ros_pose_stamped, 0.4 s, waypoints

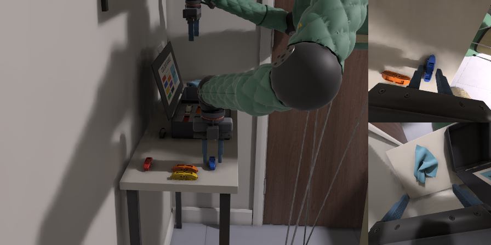R 644 -449 255, 0 0 -100, 0 100 0, 110. L 451 281 24, 0 0 -100, -99 -15 0, 32. Base. Camera 274 1470 593, 20 -91 -35, -98 -21 -2
right_pose: {position: {x: 0.6438, y: -0.4492, z: 0.2552}, orientation: {x: 0.000, y: -1.000, z: 0.000, w: 0.001}}
right_gripper: {position: 0.1100}
left_pose: {position: {x: 0.4507, y: 0.2808, z: 0.0240}, orientation: {x: -0.759, y: 0.651, z: 0.000, w: 0.000}}
left_gripper: {position: 0.0320}
base: {forward: 0.0000, left: 0.0000, turn_left: 0.000}

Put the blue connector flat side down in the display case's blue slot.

right_pose: {position: {x: 0.6441, y: -0.4492, z: 0.2552}, orientation: {x: 0.000, y: -1.000, z: 0.000, w: 0.001}}
left_pose: {position: {x: 0.4507, y: 0.2805, z: 0.0272}, orientation: {x: -0.759, y: 0.651, z: 0.000, w: 0.000}}
left_gripper: {position: 0.0000}
